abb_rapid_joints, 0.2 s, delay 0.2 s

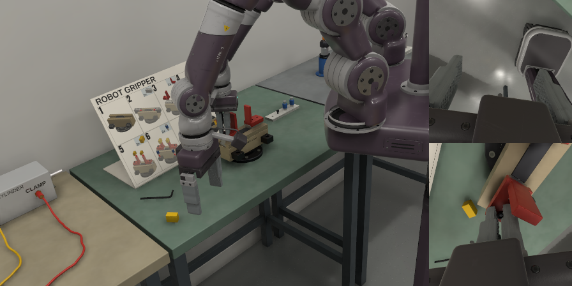R joints -23 42 29 71 0 37 97, 485 -6 118, 1 0 -100, -96 -29 -1, 9. L joints 43 22 19 108 0 31 -43, 323 434 207, 0 0 -100, 0 -100 0, 94. Torso joints 837. Base. Camera -99 1131 764, 42 -77 -47, -90 -42 -12
T_ROB_R: MoveAbsJ [-23.4,41.9,29.4,71.4,-0.4,36.9,96.6], vmax, fine, tool0;
T_ROB_R: g_MoveTo 8.7;
T_ROB_L: MoveAbsJ [43.0,21.5,19.2,108.3,0.0,31.0,-43.1], vmax, fine, tool0;
T_ROB_L: g_MoveTo 94.0;
Set_torso [837.2];
Set_base [0.0,0.0,0.0];

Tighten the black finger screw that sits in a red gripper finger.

T_ROB_R: MoveAbsJ [-23.2,41.9,29.4,71.5,0.3,36.8,124.2], vmax, fine, tool0;
T_ROB_R: g_MoveTo 0.5;
Set_base [0.0,-0.1,0.0];
